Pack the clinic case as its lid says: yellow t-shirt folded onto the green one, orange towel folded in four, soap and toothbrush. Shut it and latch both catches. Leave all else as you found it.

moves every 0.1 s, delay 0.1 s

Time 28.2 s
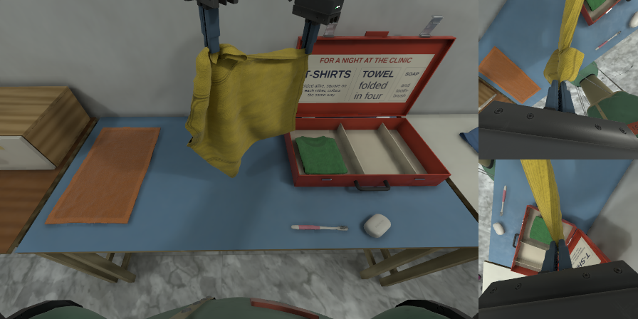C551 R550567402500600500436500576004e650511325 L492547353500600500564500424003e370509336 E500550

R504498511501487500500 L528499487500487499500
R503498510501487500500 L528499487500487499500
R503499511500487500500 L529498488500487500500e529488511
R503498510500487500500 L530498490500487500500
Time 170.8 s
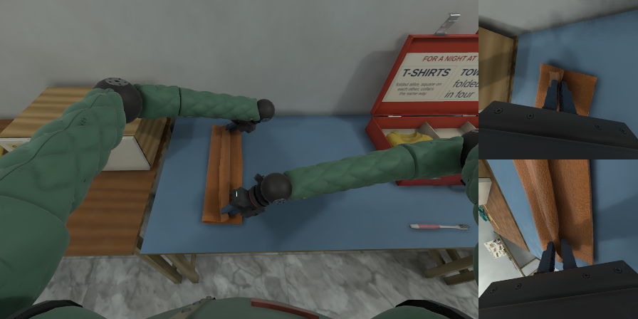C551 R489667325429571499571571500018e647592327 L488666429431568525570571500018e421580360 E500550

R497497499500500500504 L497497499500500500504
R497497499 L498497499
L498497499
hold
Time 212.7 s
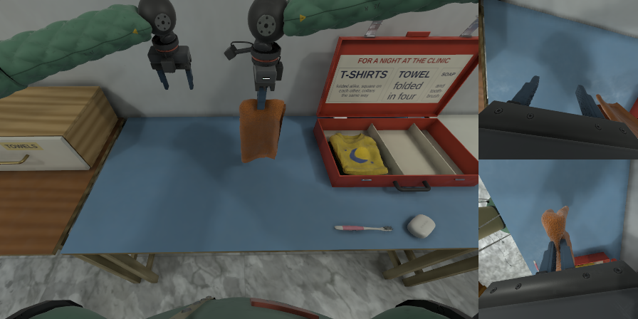C551 R517593373500600500499500600009e638506336 L452598405500599514600500500072e352559327 E500550

B500434500
B501433500
B501433501
B500431501
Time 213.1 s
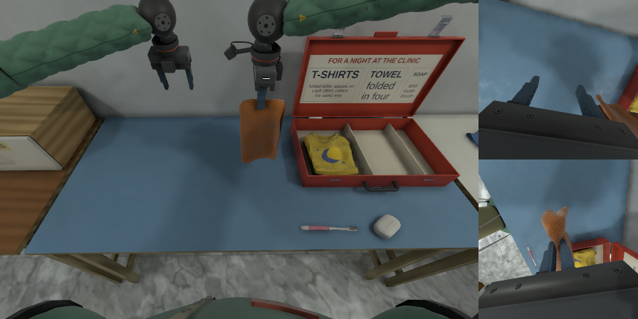C551 R517593373500600500499500600009e637506336 L452598405500599514600500500072e352559327 E500550

B500431500
B500431500
B500433501
B500433501
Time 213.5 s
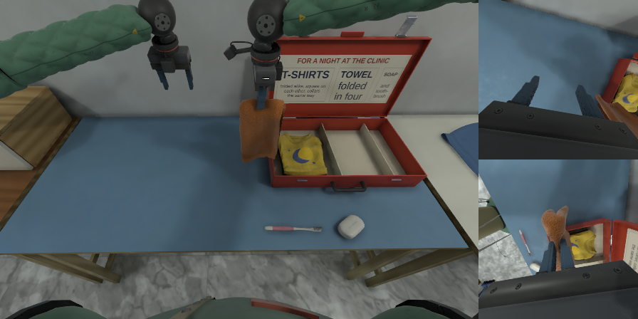C551 R517593373500600500499500600009e637506336 L452598405500599514600500500072e351559327 E500550

B500434500
R501499499 B500436500
B501437500
B501439501
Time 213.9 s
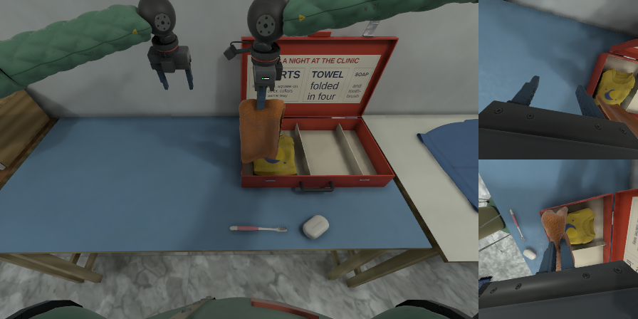C551 R517594373500600500499500600009e637506336 L452598405500599514600500500072e351559327 E500550

B500443501
B500445500
B500448500
B500452500
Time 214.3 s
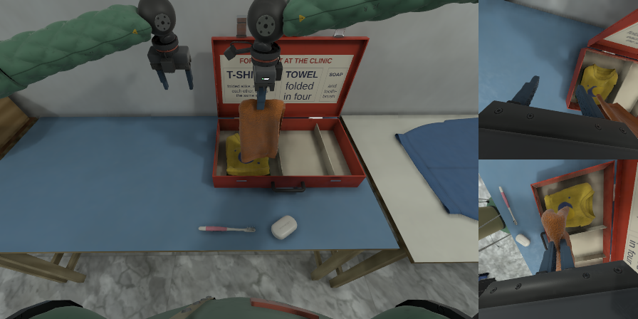C551 R517593373500600500499500600009e636506336 L452598405500599514600500500072e350559326 E500550

B500455500
B500459501
B500462501
B500465500
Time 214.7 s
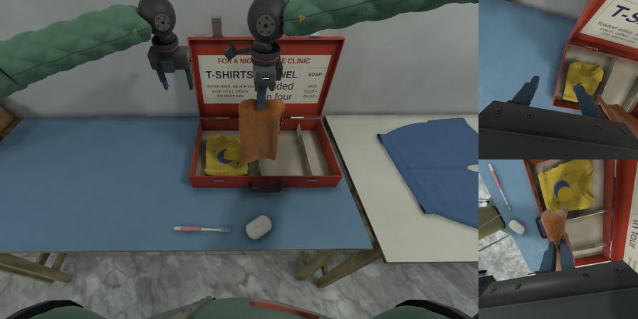C551 R517594373500600500499500600009e635506336 L451598405500599514600500500072e350559327 E500550

B500470500
B500474500
B500479500
B500483500
